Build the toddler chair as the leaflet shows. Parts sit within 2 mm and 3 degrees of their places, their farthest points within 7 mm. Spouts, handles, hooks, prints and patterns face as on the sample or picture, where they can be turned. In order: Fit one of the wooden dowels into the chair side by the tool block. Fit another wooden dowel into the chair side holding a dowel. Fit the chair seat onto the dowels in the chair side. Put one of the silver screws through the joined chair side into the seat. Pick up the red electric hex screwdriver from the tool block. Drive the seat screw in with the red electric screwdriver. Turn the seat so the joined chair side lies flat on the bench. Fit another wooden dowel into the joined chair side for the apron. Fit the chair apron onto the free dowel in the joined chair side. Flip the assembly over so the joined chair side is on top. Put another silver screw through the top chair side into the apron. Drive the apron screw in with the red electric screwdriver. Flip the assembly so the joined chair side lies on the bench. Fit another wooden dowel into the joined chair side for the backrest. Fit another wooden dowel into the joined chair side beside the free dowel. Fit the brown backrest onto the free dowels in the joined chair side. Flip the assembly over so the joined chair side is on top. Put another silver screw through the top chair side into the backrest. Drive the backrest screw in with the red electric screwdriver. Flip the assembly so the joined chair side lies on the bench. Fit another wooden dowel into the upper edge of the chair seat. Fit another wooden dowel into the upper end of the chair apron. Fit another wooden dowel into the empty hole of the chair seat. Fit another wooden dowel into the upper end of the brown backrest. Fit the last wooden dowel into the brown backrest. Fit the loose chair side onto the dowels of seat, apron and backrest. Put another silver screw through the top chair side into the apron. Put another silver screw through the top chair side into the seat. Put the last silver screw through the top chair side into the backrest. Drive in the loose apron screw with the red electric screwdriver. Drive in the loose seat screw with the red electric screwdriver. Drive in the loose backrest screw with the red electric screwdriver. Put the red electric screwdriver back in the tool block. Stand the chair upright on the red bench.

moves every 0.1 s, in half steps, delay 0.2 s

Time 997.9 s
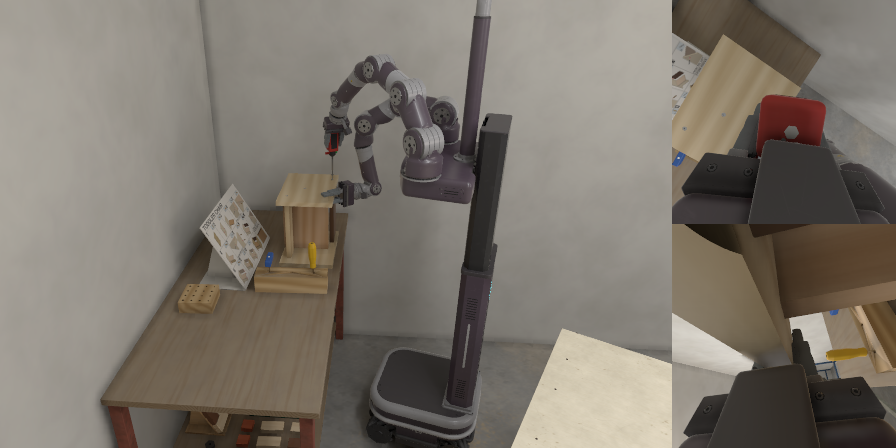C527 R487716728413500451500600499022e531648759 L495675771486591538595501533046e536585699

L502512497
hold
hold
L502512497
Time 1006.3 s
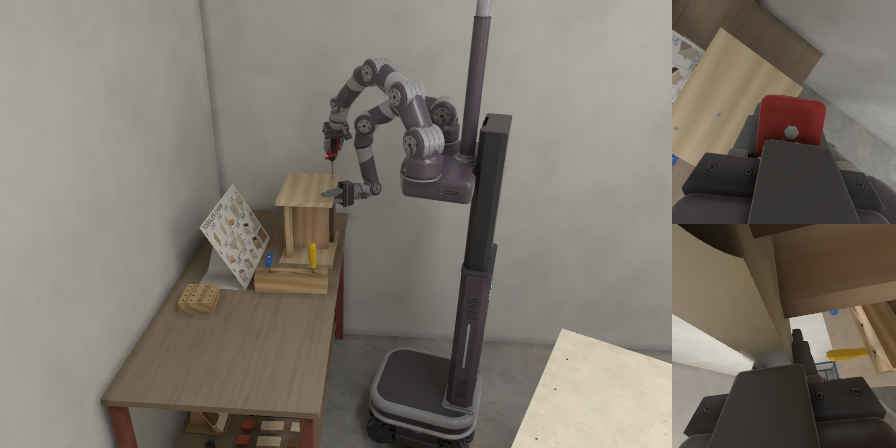C527 R486716727413500451500600499022e531648758 L495680771486591538594500535046e535588700

hold
hold
hold
hold
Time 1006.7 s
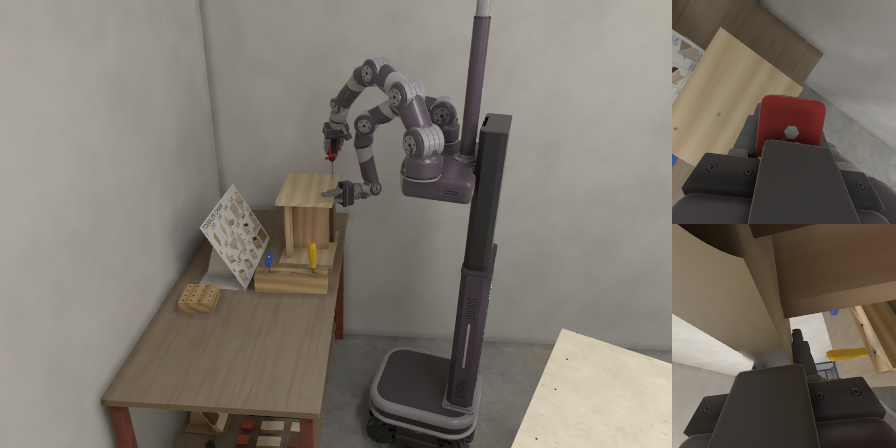C527 R486716727413500451500600499022e531648758 L495681771486591538594500535046e535588700

hold
hold
hold
hold
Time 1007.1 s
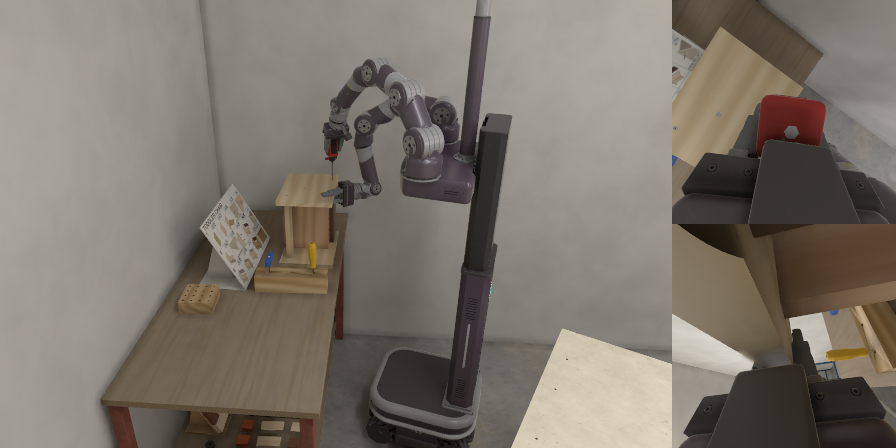C527 R486716727413500451500600499022e531648758 L495681771486591538594500535046e535588700

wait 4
L504508498
hold
hold
hold
